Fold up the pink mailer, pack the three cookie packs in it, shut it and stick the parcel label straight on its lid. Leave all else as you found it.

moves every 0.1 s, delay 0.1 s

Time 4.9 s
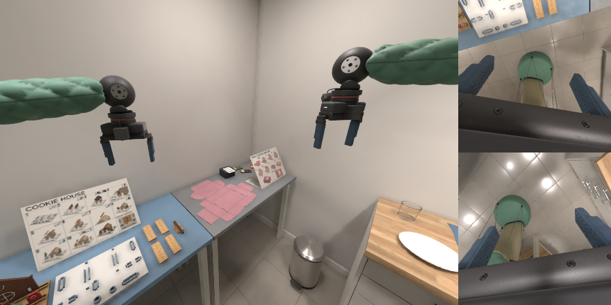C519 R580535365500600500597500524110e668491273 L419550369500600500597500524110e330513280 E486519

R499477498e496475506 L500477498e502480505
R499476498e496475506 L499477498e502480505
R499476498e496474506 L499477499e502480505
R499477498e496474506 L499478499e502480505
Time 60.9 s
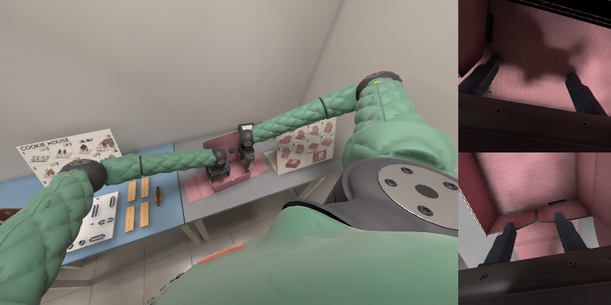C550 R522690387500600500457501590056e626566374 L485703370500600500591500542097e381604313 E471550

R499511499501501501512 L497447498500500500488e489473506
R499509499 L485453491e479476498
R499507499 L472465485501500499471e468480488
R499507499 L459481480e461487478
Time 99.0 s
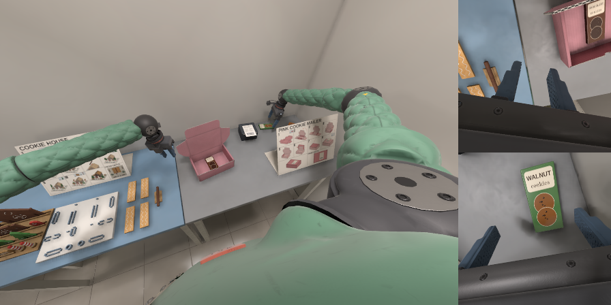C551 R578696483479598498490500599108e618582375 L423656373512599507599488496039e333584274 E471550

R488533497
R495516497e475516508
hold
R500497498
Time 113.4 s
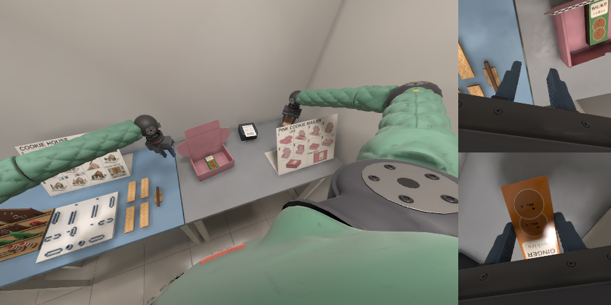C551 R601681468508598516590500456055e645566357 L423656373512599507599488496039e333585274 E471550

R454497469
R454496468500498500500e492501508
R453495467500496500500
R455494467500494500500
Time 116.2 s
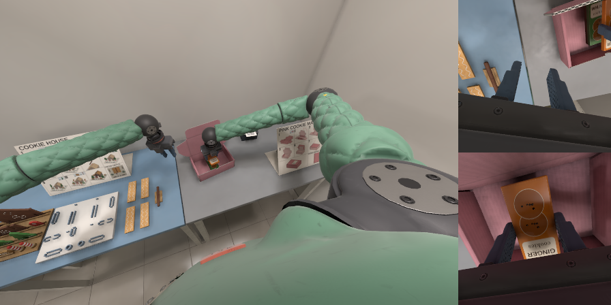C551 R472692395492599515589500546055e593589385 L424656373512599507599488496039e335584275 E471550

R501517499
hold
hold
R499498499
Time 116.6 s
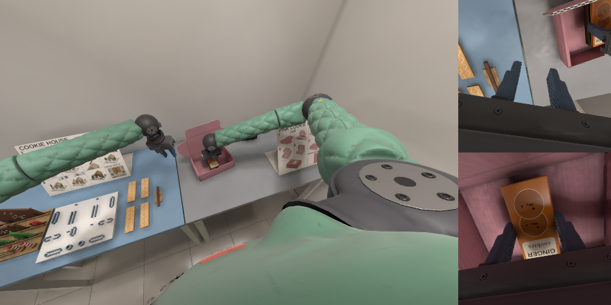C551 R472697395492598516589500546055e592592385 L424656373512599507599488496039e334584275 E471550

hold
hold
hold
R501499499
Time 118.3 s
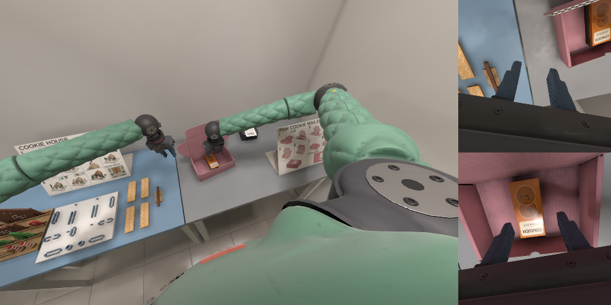C551 R479675398489599511581502559062e606576383 L424656373512599507599488496039e335584275 E471550

R539468509494478500500 L500496505503509500500
R538468510494478500495 L500492510506518499500
R533471511496477501500 L501491511507522499500
R527474514497476502497 L501491512507523499500
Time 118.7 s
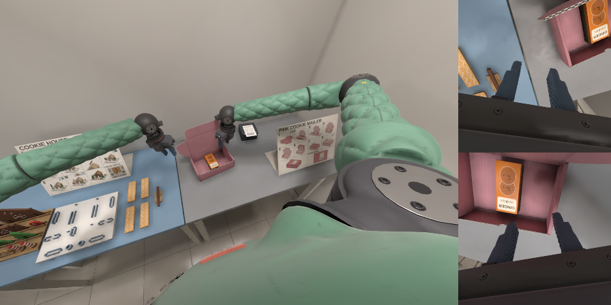C551 R495662402487599500558508581050e622567376 L424654377515598510597488478039e334583275 E471550

R518478518499476504500 L501491512507522499500
R511481521501475505497e504493498 L501490513507522499500
R505485521502475505500e498495502 L502490512507523499500
R501487522503476506500e494499504 L502490512507523499500
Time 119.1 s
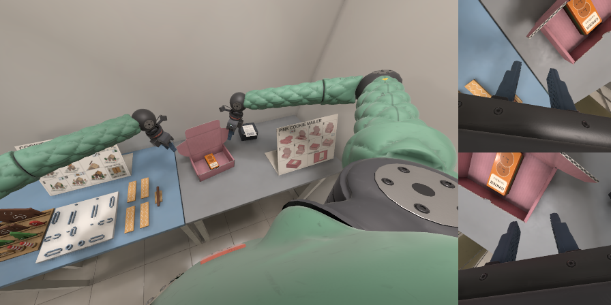C550 R502654411482598493524511597044e627563373 L424650383520597514583491446039e335582277 E471550

R498488522503476507500e492502505 L501491511507522499500
R498488523503476507496e491501506 L502490512507522499500
R498488523503476507500e489503507 L502490511507523499500
R498489522504476507500e489503507 L501490510507521498500
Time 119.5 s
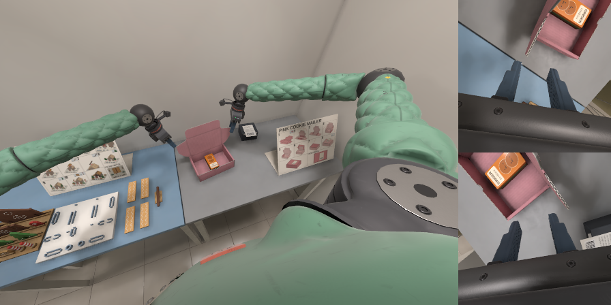C551 R502649421475596489487508599040e626563374 L426647388526595515560496420039e336581278 E471550

R497489522504476507500e487504508 L501493506505512499500
R497489520503478507500e484504510 L500497500502504500500
R498493512502486504500
R499496503501495502497
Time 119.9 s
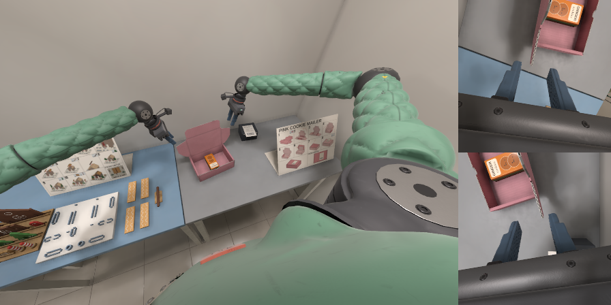C551 R501645431470594484455500589040e624563375 L426645391530594516546500411039e336581278 E471550

R500498498500499500497
R501498498500500500497
R500498498
L500499499
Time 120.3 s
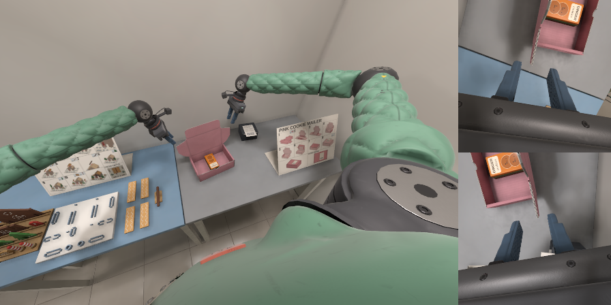C551 R501645431469594484453500588037e624563375 L426645391530594516547500412039e336581278 E471550

hold
hold
hold
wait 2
L500497498
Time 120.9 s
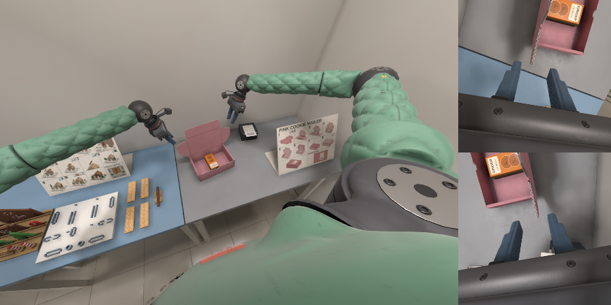C551 R501645431469594484453500588037e624563375 L426645391530594516547500412039e336581278 E471550

R499498498 L500497497
hold
hold
R500498498
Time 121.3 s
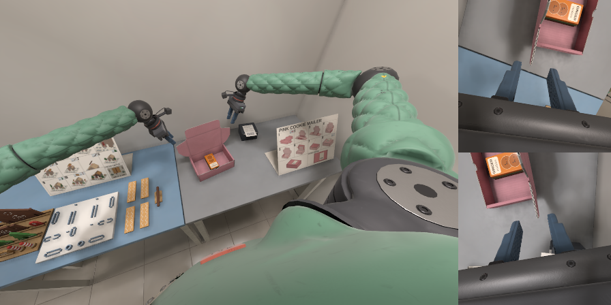C551 R501645431469594484453500588037e624563375 L426645390530594516547500412039e336581278 E471550

hold
R497507496 L503507500
R492522494501501500500 L508522502e512513511
R488533492501501500495 L511534504501500500495e515518513
R487536492 L512537505501499500500
R489530493501500500462 L509530503501499500464
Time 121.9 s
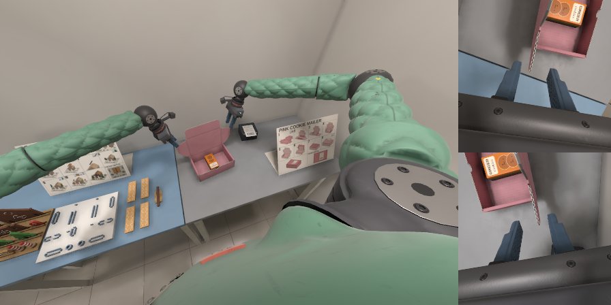C551 R497656429469594485454499589037e620568377 L429655392530594517547501412034e340587282 E471550

R494514496 L505514501
R498503497 L502503499
R499500497 L501501498
R499500497500505500500 L502502498499496500500
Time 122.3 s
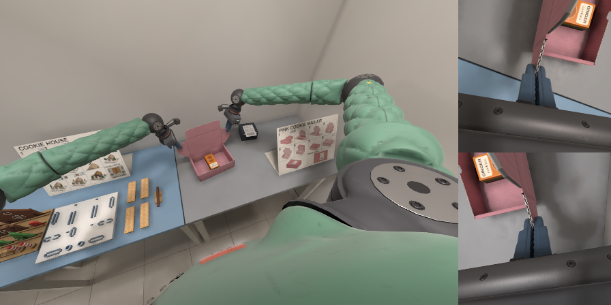C551 R496662428469594486454498589002e619570377 L431662393530594518547502412002e341589282 E471550

R499501496498512499500 L502502497498489499500
R499500496497516499500e495500503 L503502497497484499500
R499500495497518498500 L503502497497482499500
R498500495497519498500 L504501497497481499500
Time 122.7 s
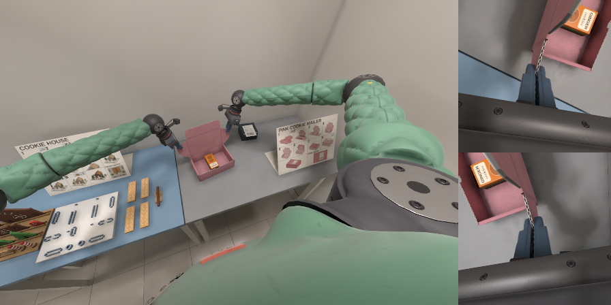C550 R496662427468594489470501595002e620569377 L432662393527594520562499422002e341591282 E471550

R498500494497519498500 L504501497496481499500e506503506
R498500494497520498500 L505501497496481499500
R498500494498519498500 L505501497496481499500
R497500494498519497500 L505501498496481500500
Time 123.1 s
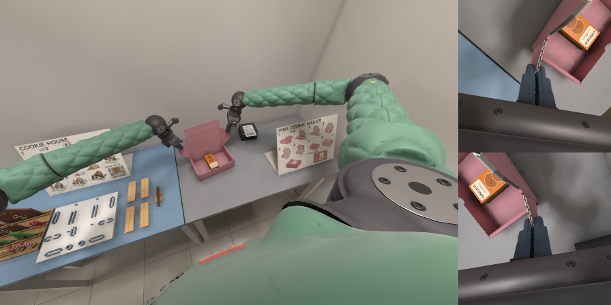C550 R495662426468595495498505600002e621568376 L433662392523595523581495442002e341591282 E471550

R496500494497519497500 L505501498496482500500
R496500493498519497500 L506501498496481500500
R497500492499518498500 L506501497497481500500
R497500492500518498500e493500504 L507501497498482501500e510503511
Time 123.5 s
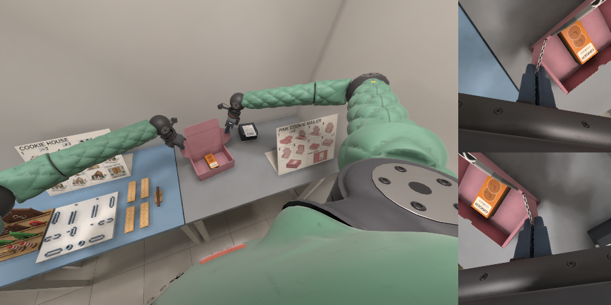C550 R494662424471596501526507596002e621568376 L435661392516596524594493467002e343593284 E471550

R497500492500518498500 L507501497499482501500
R496500492500518498500 L507501497499482501500
R496500492500518498500 L507501498498482501500
R495500492500518498500 L507501499498482501500
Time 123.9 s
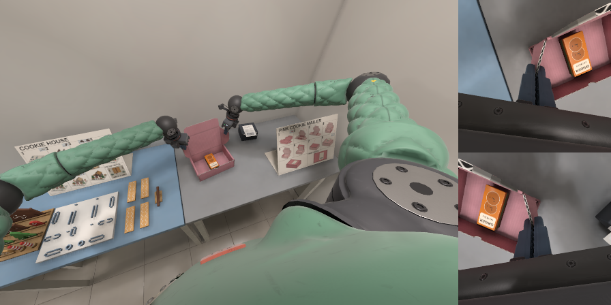C550 R493661422475596510551505586002e620568377 L437661391507596526600495494002e346594287 E471550

R495500492500518498500 L507501499499482501500
R495500493500518498500 L507501499499481501500
R494500493500518498500e486503508 L507502500499481501500
R494500493500518498500 L506502500498482501500
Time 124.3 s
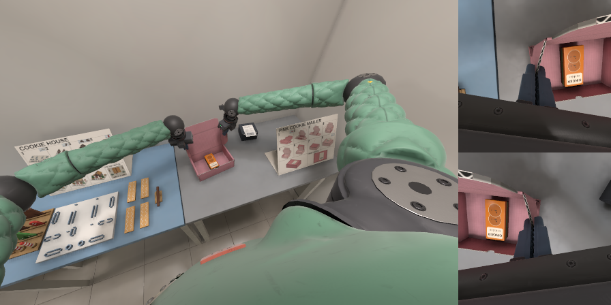C550 R492661420481597517573502569002e618569378 L440661392497597525598497522002e351597291 E471550

R493500493500519498500 L506502501498482501500e517505515
R494500494500517499500 L506502501499483501500
R494501494501516499500 L506502500500483502500
R497502491504513501500 L506503496503487503500
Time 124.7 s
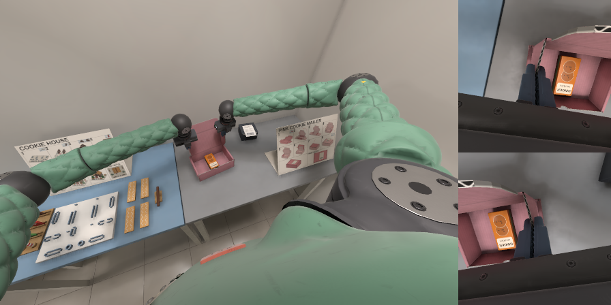C550 R490661418488597523589500546002e614571380 L443661392488597522588500547002e356598296 E471550

R501503488507506504500 L506504491508494504500
R505505486511501506500 L507506487512499506500
R506507484514499507500e512508491 L507508485514500507500
R507509483515499508500 L507509484515500508500
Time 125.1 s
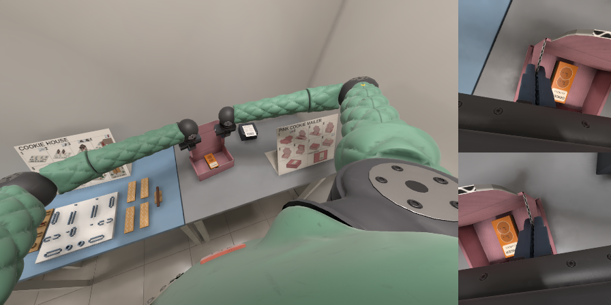C551 R491663414484591538593501538002e620573376 L445662389478591535584499554002e357601294 E471550

R507510484516499508500 L507510485516500508500e504509498
R507511485517499509500 L507512485517501509500e505510499
R506512486517499508500 L506512486516502509500e506510500
R506512486517498508500 L506512486516502509500
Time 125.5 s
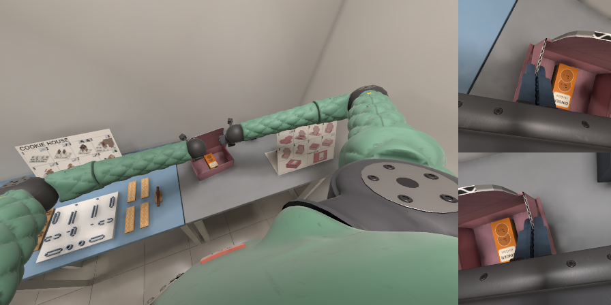C550 R494667408472576559592503540002e626580370 L448667383467576556585497553002e357605293 E471550

R506513486517498508500 L506513487517502510500
R506514487518498508500 L506514487517502510500e512515501
R505515488518499508500 L505515488517501510500e513515502
R503515490517500508500 L505515490517500509500e515516503
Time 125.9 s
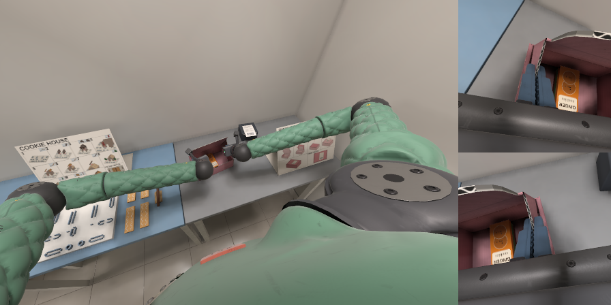C550 R496674404463554575590504543002e630589365 L450673379459555573586497550002e361611292 E471550

R503517491517500509500 L504516491518500509500e517518504
R502517492518500509500 L503516493518500509500e518517504
R502516493517500508500 L503516494518500509500e519516504
R501512494513500506500 L503511495513500507500
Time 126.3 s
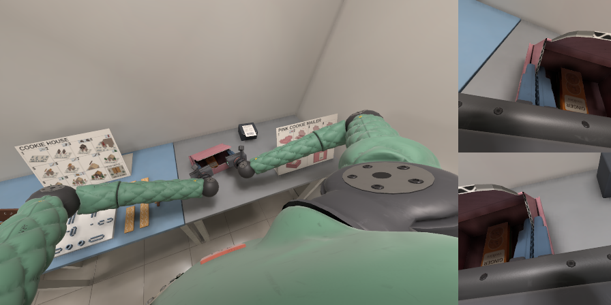C550 R498681401457528586590505544002e627600362 L451681376453529584587496550002e367618293 E471550

R500506496506500503500 L501505496506501504500
L501500498502501501500
hold
hold
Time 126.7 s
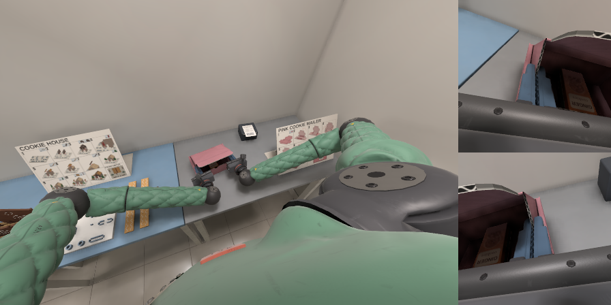C550 R498684400456519588590505544002e626603361 L452684375452520586587496549002e369620293 E471550

R498497500499500499518 L499496501500500500518
R498496501498500498500 L499494502499500499500
R501492495497500497500 L503491496497501498500
R506487486495500496500 L507487487495501498500
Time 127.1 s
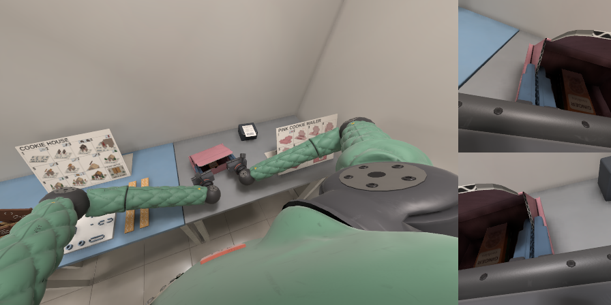C550 R498683400456521587590505544020e627602361 L452683375453522585587495549014e368619293 E471550

R510481479492500496500e513481499 L510481479493500496500e495495500
R512476476492499494509e515477499 L509478476490500496506e491491500
R512475479499495486500e515476498 L493484481483504500500e479479497
R510478485507491478508e512479499 L474494488476509504506e467467492
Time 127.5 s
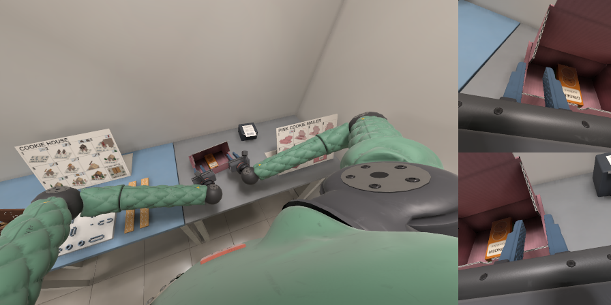C550 R502675392457533584589501545029e634592360 L456675367455535582587498548026e363614292 E471550

R506478489512487474500e509480500 L464497492473512506500e461458490
R501479490513485474507 L463499492473512506507e465456491
R496479491513484476500 L465499494473513506500e470455493
R492479491513483478506 L468499498474514505510e474455494
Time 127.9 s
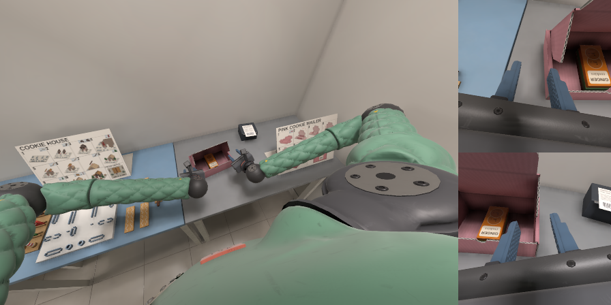C550 R504666388454536581572462558044e638584360 L442675364464562570593521529039e347596288 E471550

R488479491513482479500 L473501508475517502500e480456497
R485479492513481480506 L478503518477519500511e486458501
R482479492514480480500 L481505527479522497500e492460505
R481480491514479480506 L484507532480523495510e500464511
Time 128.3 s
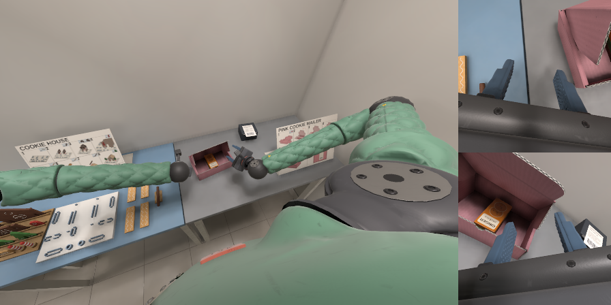C550 R499657385444537574538432563056e640578361 L431677369478583552595529494060e340578287 E471550

R481481491513479480500 L485506533481523495500e506467516
R481481491513480480506 L485504533481523495511
R482481492513480481500 L485503532481522495500
R483482492512481482500 L486503531482521495511
